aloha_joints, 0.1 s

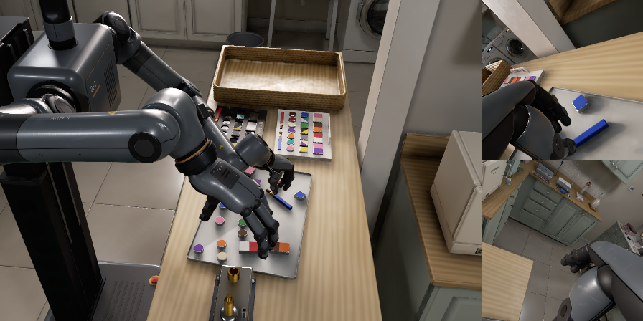R joints 40 123 -34 92 -71 63 -163, 503 -486 451, 0 0 -100, 94 -35 0, 96, tips 17 -13 122, 29 106 123, 6 107 125, -18 107 121. L joints 41 14 -57 81 6 -100 103, 596 47 56, 0 0 -100, -69 -72 0, 18, tips 17 -29 124, 25 -64 125, 6 -64 124, -13 -40 67. Torso joints 696. Base. Camera 534 -1025 1033, -4 77 -63, 100 7 2
[0.712, 0.251, -0.988, 1.407, 0.099, -1.750, 1.800, 0.19, 0.017, -0.029, 0.124, 0.025, -0.064, 0.125, 0.006, -0.064, 0.124, -0.013, -0.040, 0.067, 0.699, 2.155, -0.589, 1.605, -1.231, 1.098, -2.838, 1.00, 0.017, -0.013, 0.122, 0.029, 0.106, 0.123, 0.006, 0.107, 0.125, -0.018, 0.107, 0.121, 0.696, 0.000, 0.000, 0.000]

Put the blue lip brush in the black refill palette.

[0.706, 0.245, -0.997, 1.381, 0.094, -1.726, 1.805, 0.19, 0.017, -0.029, 0.124, 0.025, -0.064, 0.125, 0.006, -0.064, 0.125, -0.013, -0.040, 0.067, 0.698, 2.154, -0.587, 1.604, -1.233, 1.099, -2.838, 1.00, 0.017, -0.013, 0.122, 0.029, 0.106, 0.124, 0.006, 0.107, 0.125, -0.018, 0.107, 0.121, 0.696, 0.000, 0.000, 0.000]
